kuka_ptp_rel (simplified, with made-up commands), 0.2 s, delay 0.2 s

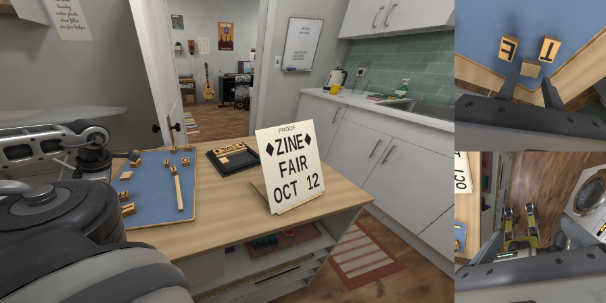R joints 164 32 -117 89 -31 110 -128, 300 -163 430, 0 0 -100, 0 -100 0, 110. L joints 79 141 -89 127 -93 91 -28, 62 523 61, -20 5 -98, -25 -97 0, 45. Torso joints 339. Base. Head 45 32. Camera 103 63 415, 60 60 -52, 71 -71 0

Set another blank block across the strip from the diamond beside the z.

; hold
